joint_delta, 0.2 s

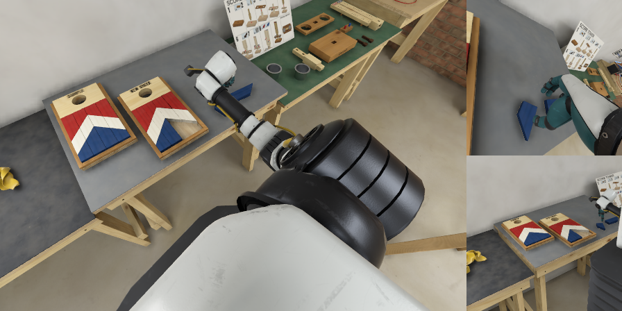R joints 16 28 85 1 -76 46, 494 -491 67, -1 0 -100, 67 -74 0, 55, tips 15 12 125, 23 82 125, 6 82 125, -10 40 66, -21 39 59. Torso joints 422. Base. Head -48 60. Camera 38 -55 667, 33 -37 -87, -74 -67 0

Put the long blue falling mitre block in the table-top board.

R441644484749639313501t500500500i500500500m500500500r500500500l500500499 B500500500
